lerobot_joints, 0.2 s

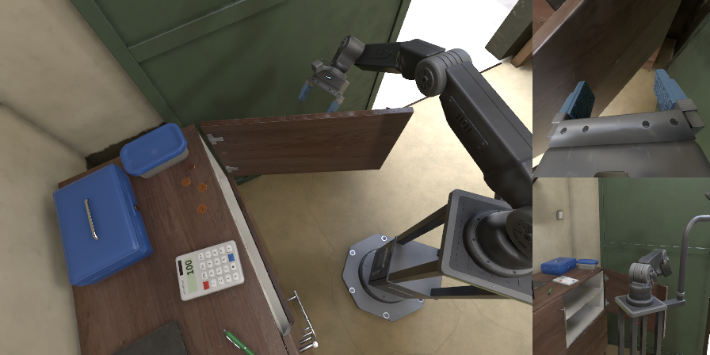R joints 50 82 49 -134 -85 41, 467 -303 120, 30 76 -57, 93 -37 0, 94. Camera 333 236 860, 24 -33 -91, -93 -35 -12
{"j1.pos": 50.2, "j2.pos": 81.8, "j3.pos": 49.5, "j4.pos": -133.8, "j5.pos": -85.2, "j6.pos": 41.3, "grip.pos": 100}

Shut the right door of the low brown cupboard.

{"j1.pos": 49.8, "j2.pos": 78.8, "j3.pos": 55.8, "j4.pos": -133.2, "j5.pos": -82.6, "j6.pos": 39.0, "grip.pos": 100}
